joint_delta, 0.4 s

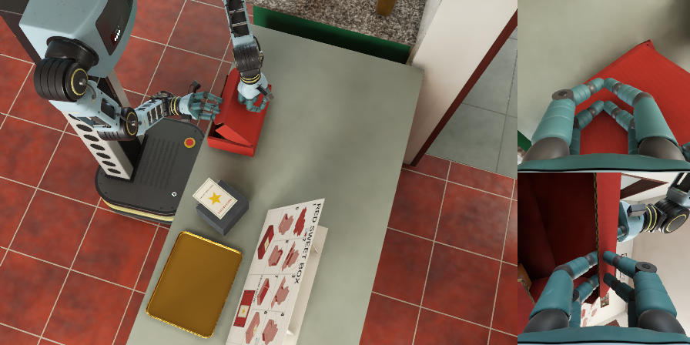R joints 13 0 -98 44 -91 -104 134, 358 -21 144, 92 -2 40, -40 2 92, 0, tips 19 -7 130, 19 6 128, -19 5 129, -19 -7 132. L joints 52 20 -79 87 50 -76 119, 465 17 140, 14 -10 -98, -60 -80 0, 0, tips 19 7 131, 19 -6 130, -19 -6 130, -19 7 129. Torso joints 885. Base. Camera 657 -760 1685, -8 34 -94, 97 23 0

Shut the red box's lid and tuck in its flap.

R505523501540506516490500t500503499i500497499m500496498r500504498 L501494501495500497505500t500499499i500503499m500503498r500498500 B500500500
